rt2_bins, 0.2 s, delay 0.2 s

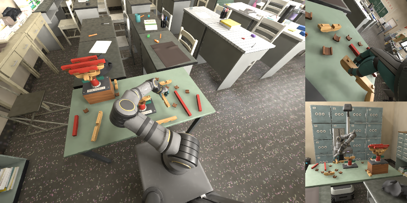R 490 -96 93, 0 0 -100, 16 -99 0, 15, tips 14 26 106, 18 54 106, 3 53 106. Base. Head -17 55. Camera 9 138 766, 55 -17 -82, -30 -96 0

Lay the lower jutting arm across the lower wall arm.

0 130 138 146 128 130 124 255 128 128 128 128 128 128 128 128 128 128 128 128 128 128
